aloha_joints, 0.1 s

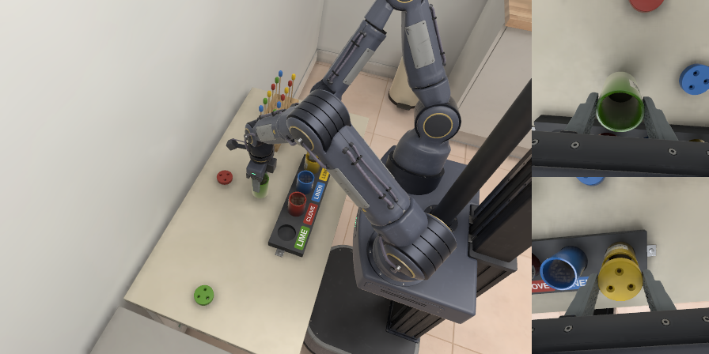R joints -1 33 8 125 -47 35 50, 359 -161 121, 0 0 -100, 0 -100 0, 53. L joints -26 59 -4 88 -22 43 41, 488 3 93, 1 0 -100, 0 -100 0, 54. Torso joints 584. Base. Camera 252 635 1023, 19 -56 -80, -94 -35 2
[-0.447, 1.026, -0.068, 1.532, -0.391, 0.758, 0.715, 0.49, -0.017, 0.577, 0.146, 2.182, -0.818, 0.606, 0.875, 0.48, 0.584, 0.000, 0.000, 0.000]

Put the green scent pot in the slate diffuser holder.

[-0.448, 0.904, -0.094, 1.733, -0.410, 0.680, 0.728, 0.44, -0.017, 0.577, 0.146, 2.182, -0.818, 0.606, 0.876, 0.39, 0.584, 0.000, 0.000, 0.000]
